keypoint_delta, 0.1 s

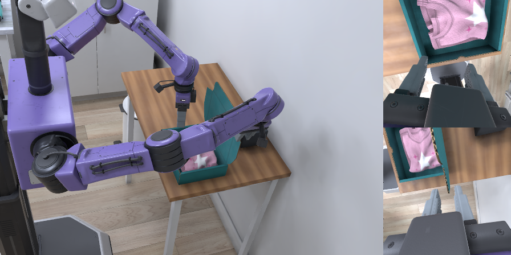R 285 904 971, -11 94 33, 94 0 34, 26. L 87 979 1114, 5 99 -11, 0 -11 -99, 66. Base. Camera 1151, 9 67 73, 99 -13 0

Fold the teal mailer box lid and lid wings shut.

R500500500 L502481525490498502514498487 B500500500
